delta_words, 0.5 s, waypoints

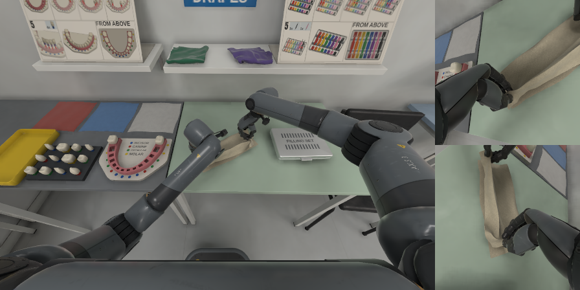R 156 588 510, 35 94 -7, -91 35 20, 0, tips 17 44 121, 24 56 124, 6 55 123, -14 43 57. L -55 587 376, 19 94 -28, 44 -34 -83, 0, tips 17 -42 121, 24 -58 124, 6 -57 123, -14 -43 57. Base. Head 0 52. Camera 1420, 0 79 61, 100 0 0

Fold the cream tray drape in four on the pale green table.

R right 2 down 3 near 2 tipnear 1t501510496i499493498m500496498r500500500 L right 2 down 2 near 3 tipaway 0t501490496i499507497m500505497r500501501 B500500500
